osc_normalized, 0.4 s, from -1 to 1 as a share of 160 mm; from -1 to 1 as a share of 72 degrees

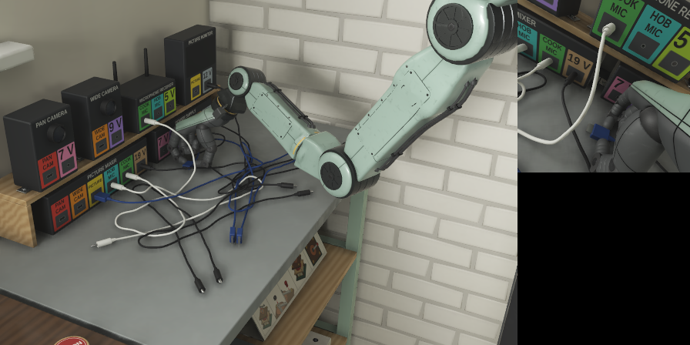R 709 -177 -3, 1 17 -99, 100 -3 0, 7, tips 22 37 128, 24 73 130, 8 53 80, -13 51 71. Base. Camera -47 1004 707, 39 -80 -46, -90 -45 2

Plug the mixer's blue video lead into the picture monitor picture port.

[-0.002, 0.022, 0.003, 0.191, -0.008, -0.002, 0.93, 0.000, 0.000, 0.000, 0.000, 0.000, 0.000, 0.000, 0.000, 0.000, 0.000, 0.000, 0.000, 0.000, 0.000, 0.000]
